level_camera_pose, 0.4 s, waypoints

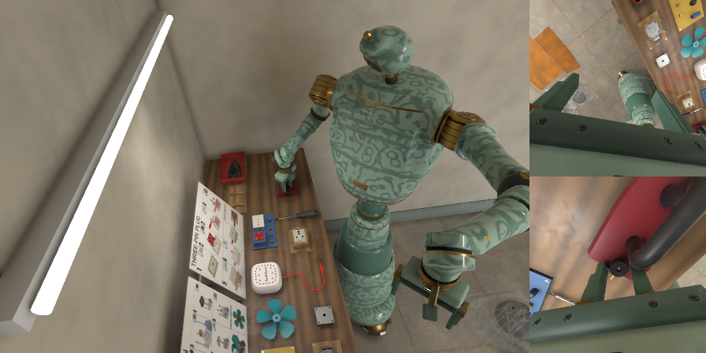R -12 1131 1126, 0 100 2, 65 -2 76, 33. L 269 723 323, 0 100 0, -75 0 67, 110. Base. Camera 2037, -7 68 73, 99 11 0
R497783531500600502565498576033 L567681331500600500425500567110 B500500500

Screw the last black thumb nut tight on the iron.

R497783531500600502599500516012 L568681331
